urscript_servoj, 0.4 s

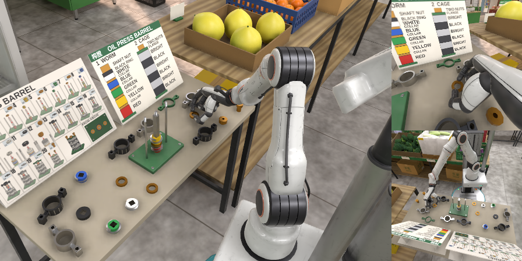R joints 62 24 116 76 42 -84, 501 -411 15, 45 38 -81, 65 -76 0, 17, tips 24 40 154, 24 93 155, 9 64 89, -15 61 79, -32 59 72. Torso joints 406. Base. Camera 73 635 959, 27 -69 -67, -91 -41 6
servoj([1.0742, 0.4195, 2.0210, 1.3182, 0.7258, -1.4576])
rq_move(224)
set_thumb([0.024, 0.040, 0.154])
set_index([0.024, 0.093, 0.155])
set_middle([0.009, 0.064, 0.089])
set_ring([-0.015, 0.061, 0.079])
set_little([-0.032, 0.059, 0.072])
set_torso([0.406])
set_base([0.000, 0.000, 0.0000])

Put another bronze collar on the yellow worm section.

servoj([1.0963, 0.3171, 1.9912, 1.0051, 0.9115, -1.3523])
rq_move(252)
set_thumb([0.026, 0.050, 0.151])
set_index([0.026, 0.084, 0.152])
set_little([-0.031, 0.059, 0.071])
set_base([0.000, 0.000, -0.0003])
